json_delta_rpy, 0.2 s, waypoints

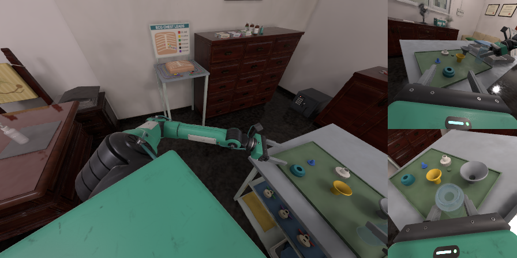R 596 -265 71, 71 35 -61, 43 -90 -1, 51. L 590 73 111, 57 -81 -17, -82 -58 1, 80. Base. Camera 105 63 579, 44 55 -71, 78 -63 0

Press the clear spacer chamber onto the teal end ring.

{"right": {"position": {"x": 13.7, "y": 49.4, "z": 58.0}, "rotation": {"roll": -0.2, "pitch": -0.1, "yaw": 0.0}, "grip": 0.37}, "left": {"position": {"x": 0.0, "y": -0.1, "z": 0.0}}, "base": {"forward": -0.3, "left": 0.6, "turn_left": 0.0}}
